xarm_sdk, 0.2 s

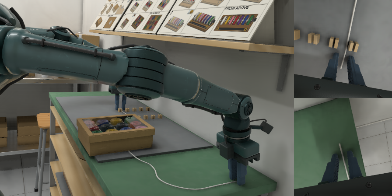R 660 -327 14, 22 0 -97, -3 -100 -1, 20. L 592 369 21, 0 0 -100, -100 3 0, 20. Base. Camera 106 -809 369, 46 86 -22, 89 -45 9
right.set_servo_cartesian([659.5, -327.1, 14.0, -179.5, -12.9, -2.1])
right.set_gripper_position(152)
left.set_servo_cartesian([592.0, 369.2, 21.0, 180.0, 0.2, -91.7])
left.set_gripper_position(157)
base.move(0.0, 0.0, 0.0)

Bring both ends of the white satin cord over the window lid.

right.set_servo_cartesian([659.8, -325.1, 13.0, -179.4, -12.5, -1.9])
right.set_gripper_position(139)
left.set_servo_cartesian([591.3, 369.3, 18.1, 179.6, 0.7, -91.7])
left.set_gripper_position(147)
base.move(0.1, -0.1, 0.0)
